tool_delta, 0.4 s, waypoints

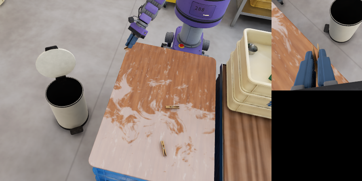R 18 898 953, -47 76 -44, -69 0 73, 11. Base. Camera 1607, 5 81 58, 100 -6 0

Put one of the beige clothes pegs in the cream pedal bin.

R500501501500500500489 B492423553
